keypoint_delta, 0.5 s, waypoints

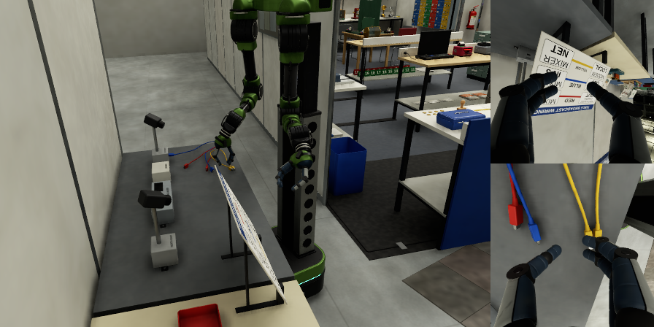R -141 845 1833, 1 100 -5, 94 0 35, 31, tips 0 -25 146, 12 23 147, -12 24 147. L 134 669 1230, -53 57 -63, 76 0 -64, 44, tips 0 31 145, 12 -30 146, -12 -30 147. Base. Camera 899, -1 42 91, 100 3 0

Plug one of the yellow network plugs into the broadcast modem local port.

R524528513518500505482500501t500511498i500491498m500490498 L500500500504500498497500504t500500500i500500500m500500500 B500500500
